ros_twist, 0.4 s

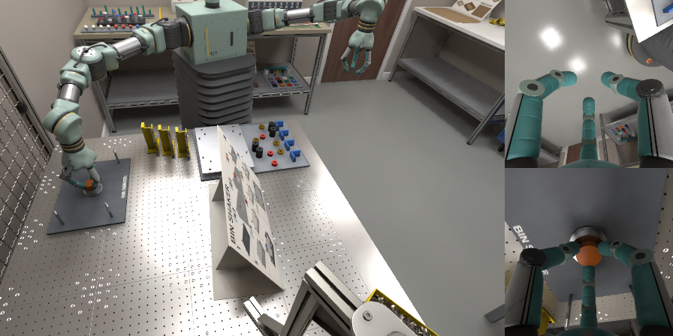R 437 -685 55, 0 -3 -100, -87 -49 1, 28, tips 0 -22 146, 19 11 147, -19 11 146. L 557 363 295, 0 0 -100, -35 -94 0, 37, tips 0 27 146, 23 -13 147, -23 -13 146. Base. Camera 1252 -613 767, -59 43 -69, 54 84 6

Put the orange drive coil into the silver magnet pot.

right_twist: {linear: {x: 0.000, y: 0.001, z: 0.000}, angular: {x: 0.00, y: 0.00, z: 0.00}}
right_gripper: {position: 0.035}
right_thumb: {thumb_x: 0.000, thumb_y: -0.043, thumb_z: 0.015}
right_index: {index_x: 0.049, index_y: 0.029, index_z: 0.023}
right_middle: {middle_x: -0.052, middle_y: 0.027, middle_z: 0.021}
left_twist: {linear: {x: 0.000, y: 0.000, z: 0.000}, angular: {x: 0.00, y: 0.00, z: 0.00}}
left_gripper: {position: 0.037}
left_thumb: {thumb_x: 0.000, thumb_y: 0.000, thumb_z: 0.000}
left_index: {index_x: 0.000, index_y: 0.000, index_z: 0.000}
left_middle: {middle_x: 0.000, middle_y: 0.000, middle_z: 0.000}
cmd_vel: {linear: {x: 0.000, y: 0.000}, angular: {z: 0.000}}
